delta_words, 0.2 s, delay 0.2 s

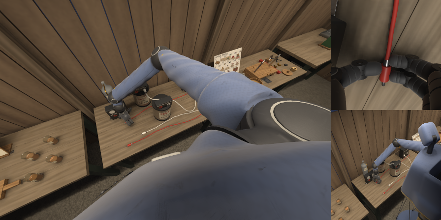R -360 968 462, -2 100 -3, 73 0 -68, 9, tips 0 -17 157, 15 13 158, -15 15 159. Base. Head -26 58. Camera 970, 0 85 52, 100 0 0

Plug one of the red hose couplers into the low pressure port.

R left 8 up 50 near 16 cw 9 close 9t500521487i500484491m500482489 B500500500 E500500
